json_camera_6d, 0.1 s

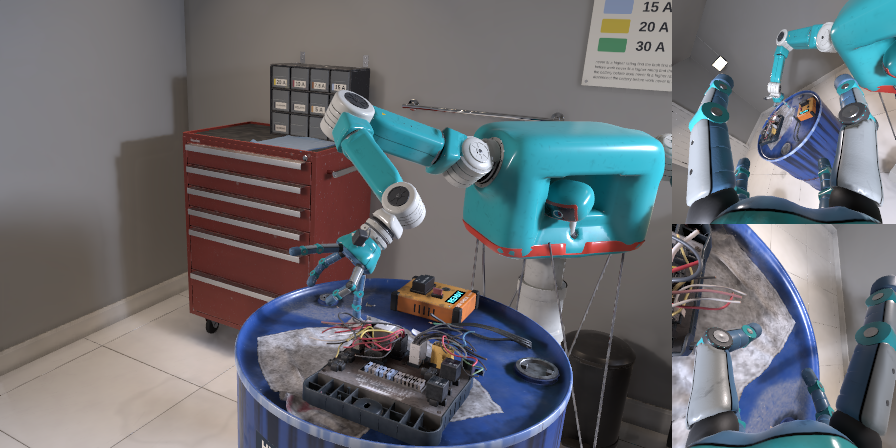R -25 118 1085, -70 71 -10, -43 -31 85, 66, tips 0 -40 123, 97 0 108, 0 40 123, -97 0 108. L 708 -119 1111, -99 2 16, 15 -33 93, 126, tips 0 73 123, 73 0 123, 0 -73 123, -73 0 123. Camera 1397, 4 -95 -30
{"right": {"position": [-0.025, 0.118, 1.085], "rotation": [-0.573, -0.638, -0.515, -0.427, -0.305, 0.851], "gripper": 0.066, "thumb": [0.000, -0.040, 0.123], "index": [0.097, 0.000, 0.108], "middle": [0.000, 0.040, 0.123], "ring": [-0.097, 0.000, 0.108]}, "left": {"position": [0.708, -0.119, 1.111], "rotation": [-0.071, -0.942, -0.327, 0.146, -0.334, 0.931], "gripper": 0.126, "thumb": [0.000, 0.073, 0.123], "index": [0.073, 0.000, 0.123], "middle": [0.000, -0.073, 0.123], "ring": [-0.073, 0.000, 0.123]}}

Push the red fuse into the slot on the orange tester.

{"right": {"position": [-0.006, 0.125, 1.090], "rotation": [-0.573, -0.637, -0.516, -0.426, -0.306, 0.851], "gripper": 0.066, "thumb": [0.000, -0.040, 0.123], "index": [0.097, 0.000, 0.108], "middle": [0.000, 0.039, 0.123], "ring": [-0.096, 0.000, 0.109]}, "left": {"position": [0.707, -0.119, 1.111], "rotation": [-0.072, -0.942, -0.326, 0.146, -0.334, 0.931], "gripper": 0.126, "thumb": [0.000, 0.073, 0.123], "index": [0.073, 0.000, 0.123], "middle": [0.000, -0.073, 0.123], "ring": [-0.073, 0.000, 0.123]}}
